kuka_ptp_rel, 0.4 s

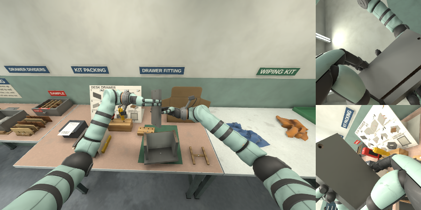R joints 52 35 -38 86 138 -51 69, 511 21 315, -42 87 24, 74 49 -46, 81, tips 13 -16 100, 17 92 103, 3 96 102. L joints 51 20 -5 81 142 -96 -84, 525 29 352, 38 -88 -30, 75 48 -46, 75, tips 12 9 104, 17 -80 107, 3 -78 105. Torso joints 290. Base. Camera 126 3 632, 81 3 -59, 3 -100 0

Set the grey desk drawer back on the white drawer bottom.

R: PTP_REL {A1 -0.04, A2 -0.15, A3 0.12, A4 -0.45, A5 0.24, A6 -0.36, A7 -0.29}
R: SET_thumb({thumb_x 0.0, thumb_y 5.7, thumb_z 2.3})
R: SET_index({index_x -0.2, index_y -2.1, index_z 2.0})
R: SET_middle({middle_x 0.0, middle_y -7.5, middle_z 1.6})
L: GRIP(60.8)
